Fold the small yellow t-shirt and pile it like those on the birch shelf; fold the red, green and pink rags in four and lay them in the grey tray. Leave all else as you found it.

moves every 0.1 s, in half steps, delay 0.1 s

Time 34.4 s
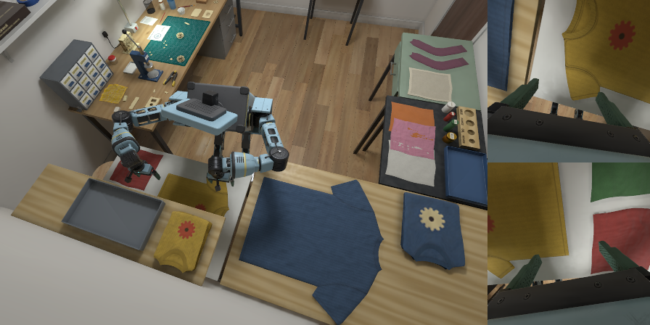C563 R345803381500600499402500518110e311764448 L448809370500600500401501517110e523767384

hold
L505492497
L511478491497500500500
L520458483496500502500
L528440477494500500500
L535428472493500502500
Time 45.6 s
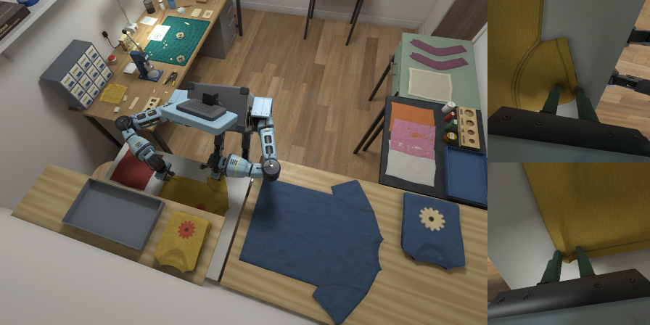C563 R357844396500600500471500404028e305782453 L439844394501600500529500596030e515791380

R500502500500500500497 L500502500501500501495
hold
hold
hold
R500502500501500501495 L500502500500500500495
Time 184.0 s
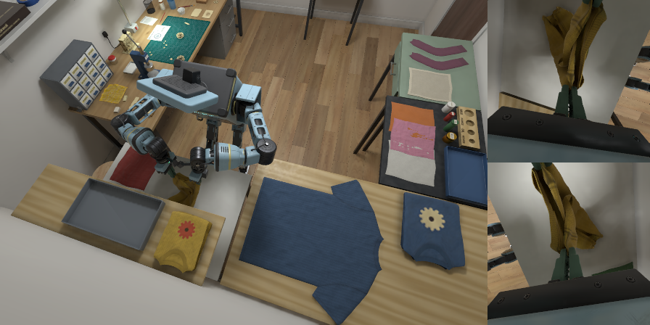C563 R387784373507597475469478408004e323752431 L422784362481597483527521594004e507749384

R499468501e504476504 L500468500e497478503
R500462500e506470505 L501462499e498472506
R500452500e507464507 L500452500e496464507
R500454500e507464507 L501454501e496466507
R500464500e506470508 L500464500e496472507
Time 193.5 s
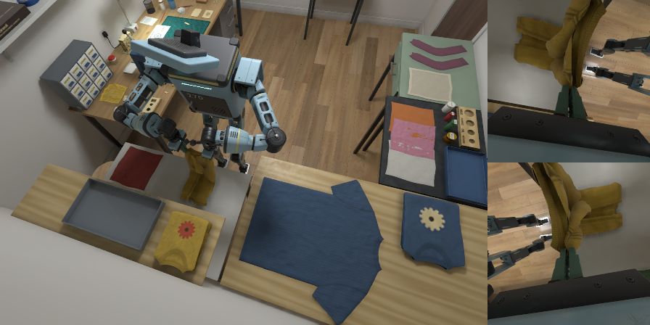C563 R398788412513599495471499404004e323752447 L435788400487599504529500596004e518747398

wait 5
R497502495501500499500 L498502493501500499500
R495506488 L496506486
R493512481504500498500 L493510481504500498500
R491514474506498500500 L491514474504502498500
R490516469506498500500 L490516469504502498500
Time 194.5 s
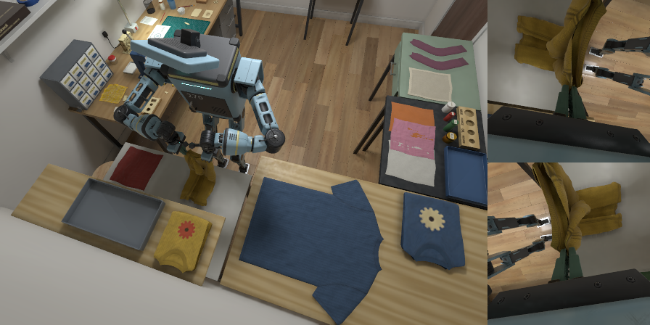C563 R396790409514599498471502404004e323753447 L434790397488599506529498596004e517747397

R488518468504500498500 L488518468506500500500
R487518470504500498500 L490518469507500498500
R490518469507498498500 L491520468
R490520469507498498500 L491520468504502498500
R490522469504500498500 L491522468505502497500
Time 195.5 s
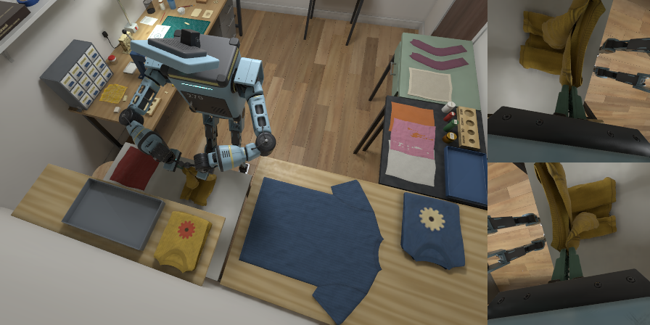C563 R391801392517598509473514405004e329756444 L429801380491598518531486594004e507751395

R491526474504500498500 L490526472507500498500
R491524476504500498500 L491524474505500497500
R492520479504498498500 L493520478504500498500
R493516483504498498500 L495516485503500500500
R496510489503500500500 L498512490
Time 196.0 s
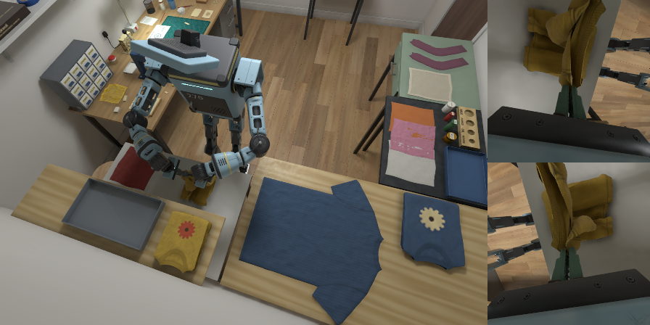C563 R389807385519597515474519405004e334757441 L426807374493597523531480593004e500753395

R498504496
hold
hold
L500500500501500499500
hold
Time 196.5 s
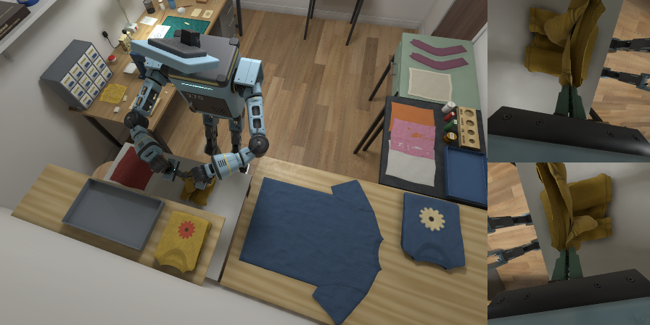C563 R389808384519597515474520406004e336757441 L426808373493597524531480593004e499754395

R499498499 L499498499
Re493498496 L500496500e502502494
Le506506490
R500500500e487512491 Le508512488
Re487514491 L500494497e508514488
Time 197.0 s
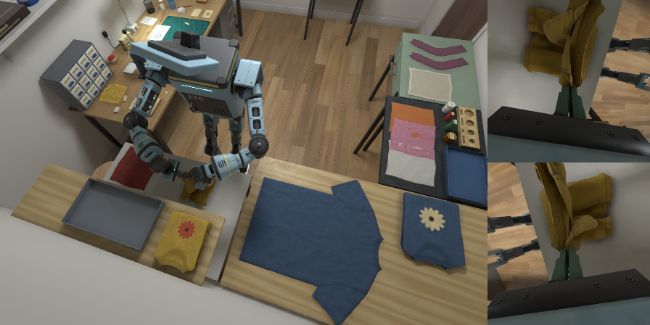C563 R389809384519597516474520406004e335758440 L426809373493597524531479593004e499754394

R499494499e485516490 Le506518487
Re487522488 Le508522485
Re485526487 Le507524483
Re486528485 Le506526484
R500496500e488530484 Le505530483
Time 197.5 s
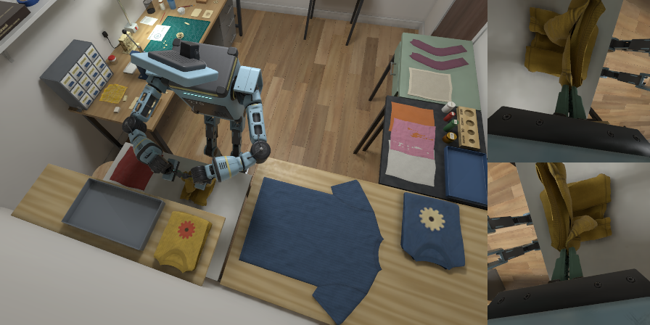C563 R389808384519597515474520406004e331763437 L426808373493597524531479593004e500760390

Re489528485 Le505530483
R500498500e490530484 Le503532484
Re492530485 Le500530484
Re495532485 Le499530486
Re496530486 L500498500e498530487
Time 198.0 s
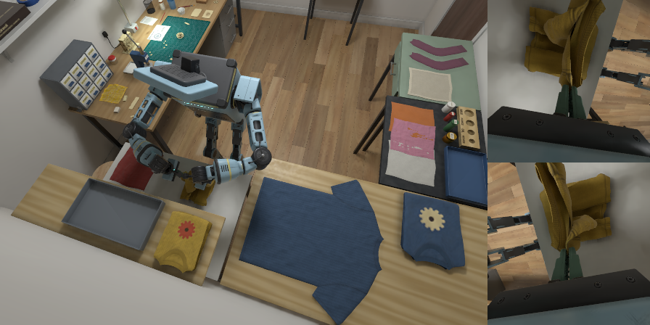C563 R388808384519597515474520406004e328773432 L426808373493597524531480593004e501770385

R500500500e498528487 Le498528487
Re498526487 Le496526489
Re498524487 Le495526490
Re499524489 L500500500e495526490
Re499522489 Le495524490
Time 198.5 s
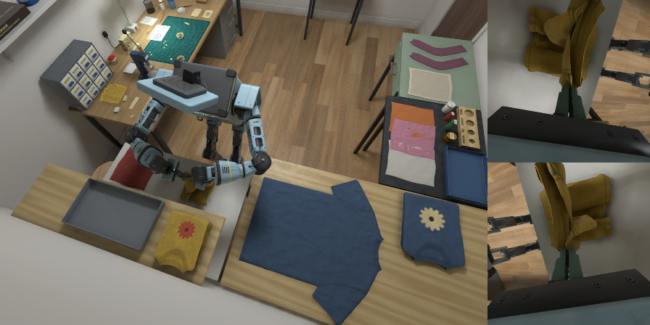C563 R389808384519597515474520406004e327781429 L426808373493597524531480593004e500777382

Re502524489 Le494524492
Re502522489 L500500500e494524492
Re501520490 Le494522492
R500502500e501520490 L500502500e494522492
Re501520490 Le494520492
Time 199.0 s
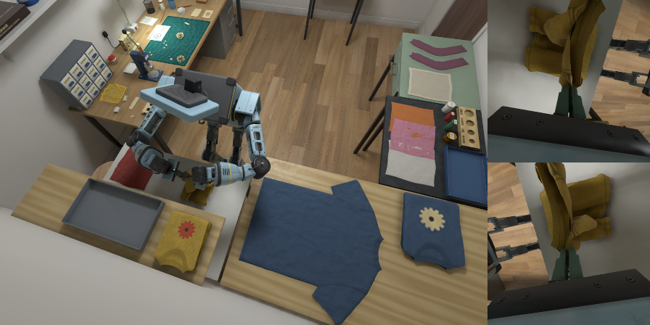C563 R389808384519597515474520406004e328785426 L426808373493597524531480593004e499782380

Re502518491 Le495518493
Re502514494 Le496514496
Re501510496 Le496512496
Re501510496 Le497510497
R499504499e501508496 L500504500e497510497
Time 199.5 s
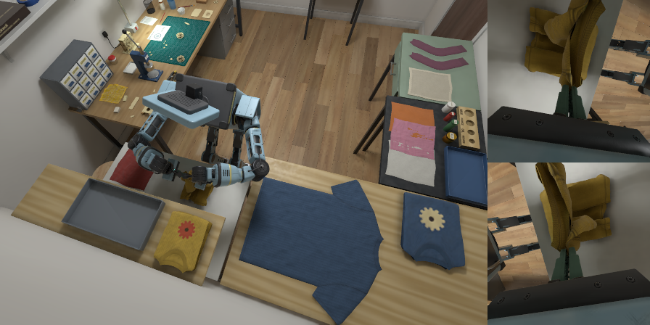C563 R389808384519597515474520406004e328789424 L426808373493597523531480593004e498787378

Re500506497
hold
hold
hold
hold
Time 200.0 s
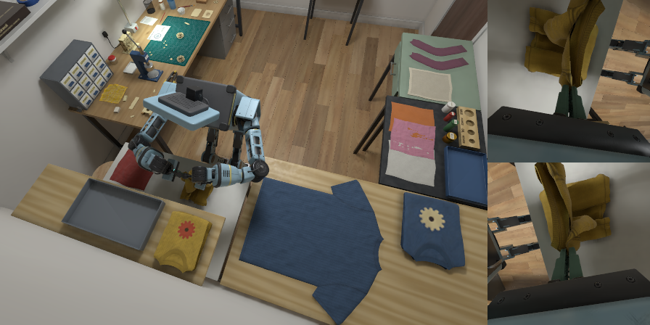C563 R389808384519597515474520406004e328791423 L426808373493597524531480593004e497788378

hold
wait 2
R498506496 L500506494
R495512490e495492503 L498512487e503492500
R493520483e492484503 L493520481e506484500
R491524476499500501500e492482503 L491524476497500500500e504482501
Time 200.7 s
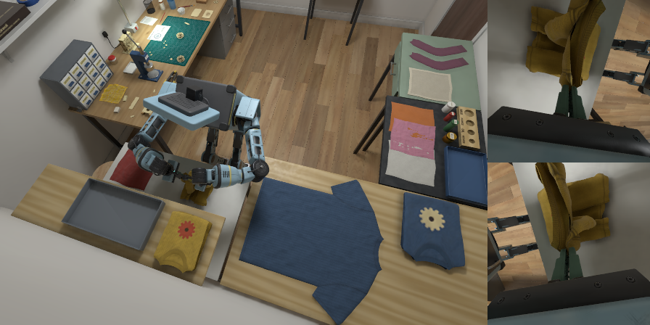C563 R388810383519597515474520406004e328790424 L426810371493597524531479593004e497788378

R490530472e493486502 L490530472e503486503
R488532471497500500500e495484503 L491532471496500502500e499484499
R488534474497500500500e495488503 L491534471e500488500
R488532474e500496500 L491532471e494496500
R491534474499500501500 L491534474499500501500
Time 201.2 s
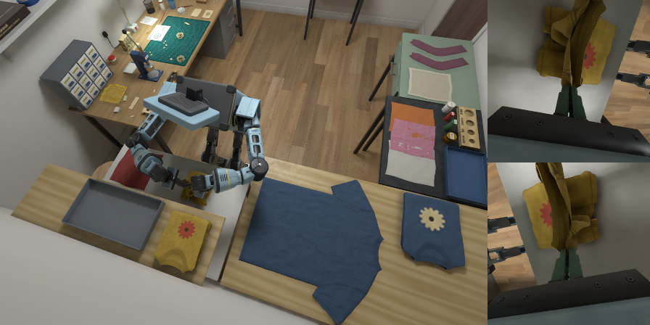C563 R385818376519597514474518405004e326786424 L423818364493597522531482593004e497783378

R491534474 L491534474
R490536475 L491536474
R491536476 L491536474
R494536476 L491536476
R494536476 L493534478
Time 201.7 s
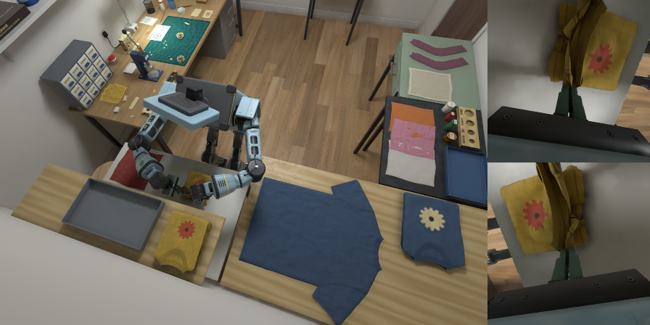C563 R383828368518597513474518405004e330790423 L421828356492597521531482593004e493788377

R492532479 L494532479
R493528483 L495530482
R496522486 L496522486499500499500
R498516490 L498514493
L500506497
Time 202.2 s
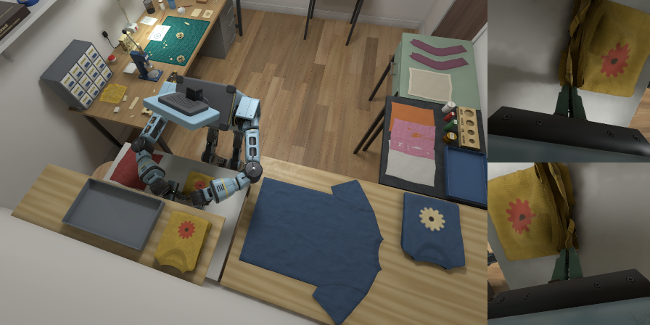C563 R382835364518597513474518405004e332793422 L419835352493597521531482593004e490791377

hold
hold
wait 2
R500500500500500500540 L500502500500500500540
R500500500500500500540 L500502500500500500540
R500500500500500500535 L500500500500500500532
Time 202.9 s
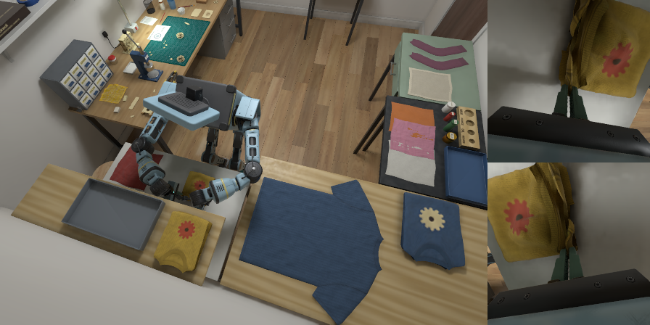C563 R382835363518597513474518405010e332793422 L419835352492597521531482593013e490791377

hold
hold
hold
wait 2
R501502493494500500500 L495502493496500502500
R500504484489502501500 L491502486490500505500
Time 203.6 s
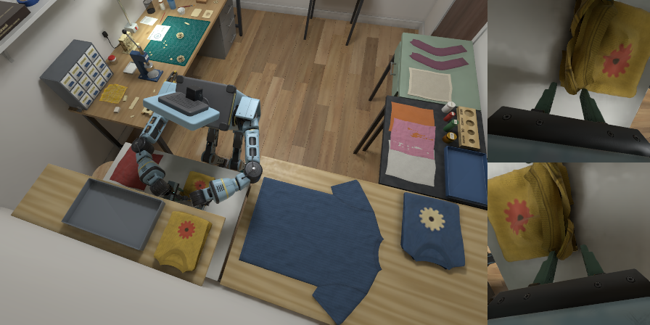C563 R382835363518597513474517405045e332793422 L419835352492598521531483593045e490791377

R500504476485504502500 L485504481488498508500
R501504469482504503500 L480504474484496510500
R499504462477504501500 L480504469479496511500
R496504459475504504500 L479504466477496511500e508496499
R492504458473504506500e492496503 L481504464477496511500
